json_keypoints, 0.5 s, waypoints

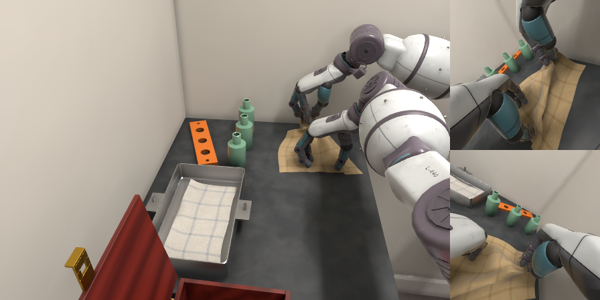R 659 -487 69, 0 1 -100, 100 -5 0, 0, tips 7 59 149, 26 60 154, 5 81 153. L 603 -353 20, -1 0 -100, -100 10 1, 54, tips 21 -21 153, 30 -95 154, 6 -95 154. Base. Camera 590 493 622, 27 -78 -57, -95 -30 -3
{"right": {"points": [659.3, -488.3, 189.3, 648.8, -486.8, 69.4, 668.8, -487.9, 69.3], "thumb": [7.0, 58.9, 148.7], "index": [26.3, 59.8, 153.7], "middle": [5.3, 80.6, 153.3]}, "left": {"points": [604.2, -352.3, 140.5, 566.5, -349.4, 20.8, 639.9, -356.4, 20.2], "thumb": [20.9, -21.0, 153.3], "index": [29.8, -95.0, 154.4], "middle": [5.9, -95.2, 154.2]}, "base": [0.0, 0.0, 0.000]}

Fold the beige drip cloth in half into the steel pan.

{"right": {"points": [659.9, -488.9, 189.3, 649.4, -487.4, 69.3, 669.4, -488.4, 69.2], "thumb": [23.1, 75.1, 143.8], "index": [28.5, 46.0, 147.7], "middle": [5.7, 75.3, 151.0]}, "left": {"points": [605.1, -352.3, 137.5, 570.6, -349.8, 18.0, 635.5, -356.0, 16.9], "thumb": [21.9, -25.9, 153.3], "index": [29.8, -90.9, 154.3], "middle": [5.8, -91.2, 154.1]}, "base": [-0.1, 0.0, 0.000]}
